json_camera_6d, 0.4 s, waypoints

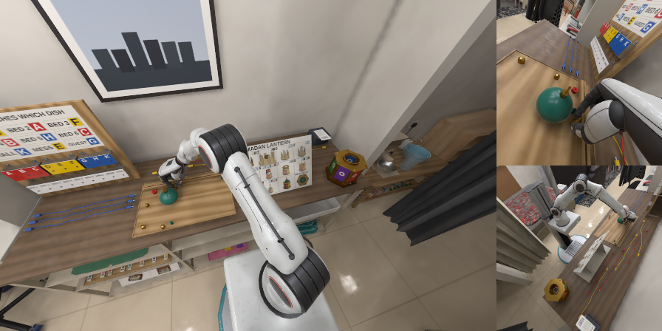R -415 108 941, -4 67 74, -100 -7 0, 0, tips 21 52 176, 25 85 178, 7 62 101, -14 57 90, -30 56 81. Base. Head -15 48. Camera 1596, 0 -67 -74
{"arm": {"position": [-0.415, 0.108, 0.941], "rotation": [-0.050, 0.741, -0.669, -0.998, -0.066, 0.001], "gripper": 0.000, "thumb": [0.021, 0.052, 0.176], "index": [0.025, 0.085, 0.178], "middle": [0.007, 0.062, 0.101], "ring": [-0.014, 0.057, 0.090], "little": [-0.030, 0.056, 0.081]}, "base": [0.000, 0.000, 0.000], "head": [-0.260, 0.837]}

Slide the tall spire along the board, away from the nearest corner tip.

{"arm": {"position": [-0.392, 0.107, 0.934], "rotation": [0.053, 0.741, -0.669, -0.998, 0.011, -0.066], "gripper": 0.000, "thumb": [0.023, 0.066, 0.171], "index": [0.025, 0.072, 0.174], "middle": [0.009, 0.062, 0.094], "ring": [-0.014, 0.058, 0.083], "little": [-0.030, 0.057, 0.075]}, "base": [0.000, 0.000, 0.000], "head": [-0.261, 0.837]}
